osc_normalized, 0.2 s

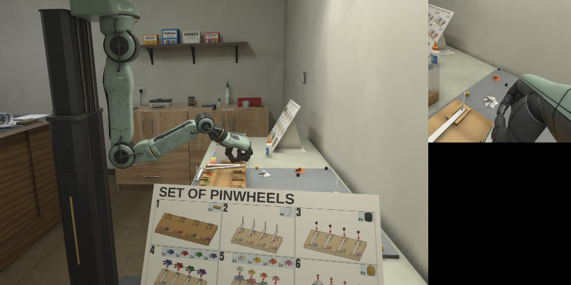R 518 136 88, 12 33 -94, 99 7 15, 0, tips 22 45 128, 25 63 130, 8 54 76, -13 52 67. Base. Camera 476 -1281 498, -5 97 -22, 100 5 -2

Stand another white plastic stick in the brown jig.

[0.002, 0.000, -0.026, 0.006, -0.012, 0.000, 1.00, 0.000, 0.000, 0.000, 0.000, 0.000, 0.000, 0.000, 0.000, 0.000, 0.000, 0.000, 0.000, 0.000, 0.000, 0.000]
